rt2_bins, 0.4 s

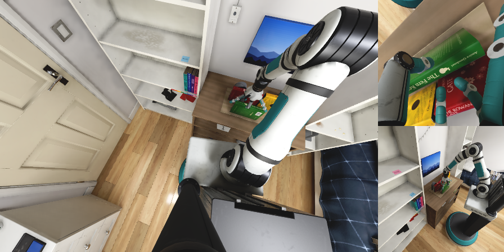R 509 -128 165, -2 -7 -100, 98 -20 -1, 47, tips 0 -31 146, 110 -36 132, 18 26 146, -18 25 147, -113 -37 129. Base. Camera -3 195 905, 36 6 -93, 16 -99 0

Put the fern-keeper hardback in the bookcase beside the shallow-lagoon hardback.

0 124 110 107 128 127 126 203 128 132 128 128 128 128 126 125 128 130 125 128 128 128 128 128 128 128
